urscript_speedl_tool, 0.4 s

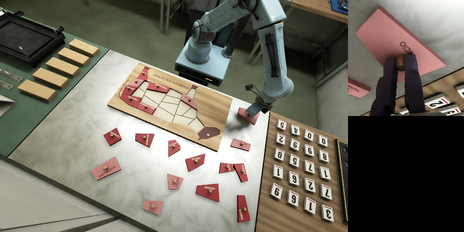R 443 642 396, 0 100 0, 78 0 63, 10. Base. Camera 697, 9 87 48, 99 -10 0

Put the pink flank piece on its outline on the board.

speedl(in_tool([0.106, -0.087, -0.082, 0.00, 0.00, -0.02]), a=5)
rq_move(255)
set_base([0.000, 0.000, 0.000])
